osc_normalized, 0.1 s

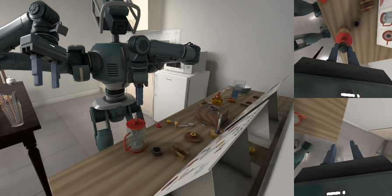R 367 -334 333, 44 -14 -89, 61 -68 41, 42. L 389 -46 225, -1 0 -100, 95 -31 -1, 27. Base. Camera 864 -291 446, -80 47 -37, 51 86 0

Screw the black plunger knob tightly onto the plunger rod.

[0.000, 0.000, 0.000, 0.000, 0.000, 0.000, 0.24, -0.003, -0.034, 0.006, 0.007, 0.004, 0.001, 0.98, 0.000, 0.000, 0.000]
